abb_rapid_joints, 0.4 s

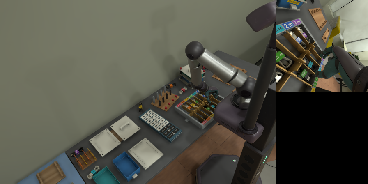R joints -23 59 -22 119 -34 34 120, 327 -107 99, -38 -5 -92, 5 -100 4, 55, tips 15 11 125, 24 81 126, 6 81 125, -10 40 66, -22 39 59. Torso joints 826. Base. Camera -336 962 1298, 63 -41 -66, -63 -77 -12
MoveAbsJ [-23.5,58.8,-22.1,118.6,-33.7,34.2,120.4], vmax, fine, tool0;
g_MoveTo 54.5;
Set_thumb [14.9,11.0,124.8];
Set_index [23.5,80.6,125.7];
Set_middle [6.4,80.5,125.5];
Set_ring [-10.0,40.0,66.1];
Set_little [-21.7,39.0,59.2];
Set_torso [825.9];
Set_base [0.0,0.0,0.0];

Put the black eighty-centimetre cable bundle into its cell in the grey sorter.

MoveAbsJ [-25.9,54.3,-26.8,113.4,-45.4,27.9,114.0], vmax, fine, tool0;
g_MoveTo 41.0;
Set_thumb [14.9,17.0,124.8];
Set_index [23.5,74.4,125.7];
Set_middle [6.4,73.5,125.5];
Set_ring [-10.0,40.0,66.3];
Set_little [-21.5,39.1,59.2];
